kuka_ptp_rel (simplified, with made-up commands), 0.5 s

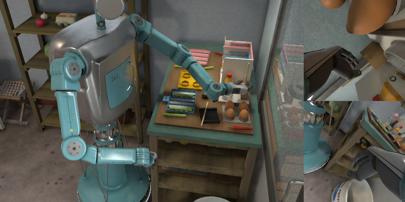R joints 27 32 -54 85 72 -56 -70, 351 -117 683, 0 0 -100, -10 100 0, 19, tips 15 30 124, 24 64 125, 6 64 126. L joints 51 33 -64 65 -30 -83 15, 594 475 914, -5 100 -6, -100 -4 6, 18, tips 15 -30 125, 24 -63 126, 7 -63 126. Torso joints 323. Base. Camera 891 -976 1836, -42 69 -59, 87 50 -3

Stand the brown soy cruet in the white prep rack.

R: PTP_REL {A1 0.03, A2 0.10, A3 0.01, A4 0.29, A5 -0.09, A6 -0.08, A7 0.25}
R: GRIP(19.3)
L: PTP_REL {A1 -3.31, A2 2.04, A3 14.23, A4 30.04, A5 19.25, A6 -13.80, A7 -2.18}
L: GRIP(37.4)
L: SET_thumb({thumb_x 0.7, thumb_y 9.7, thumb_z 0.0})
L: SET_index({index_x 0.0, index_y -10.5, index_z 0.0})
L: SET_middle({middle_x 0.0, middle_y -9.9, middle_z 0.0})
SET_torso({t1 -1.0})
